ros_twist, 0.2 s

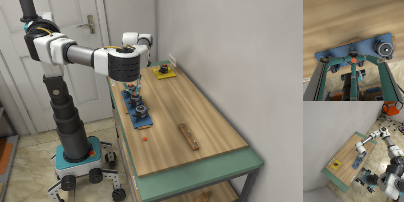R 404 -138 116, 0 0 -100, -71 -70 0, 15, tips 0 -13 199, 13 7 199, -12 8 199. Base. Camera 211 -1129 782, 22 78 -59, 96 -30 -3

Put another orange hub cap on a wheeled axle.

twist: {linear: {x: -0.001, y: 0.006, z: -0.015}, angular: {x: -0.05, y: -0.01, z: 0.04}}
gripper: {position: 0.000}
thumb: {thumb_x: 0.000, thumb_y: 0.000, thumb_z: 0.000}
index: {index_x: 0.000, index_y: 0.000, index_z: 0.000}
middle: {middle_x: 0.000, middle_y: 0.000, middle_z: 0.000}
cmd_vel: {linear: {x: 0.000, y: 0.000}, angular: {z: 0.00}}
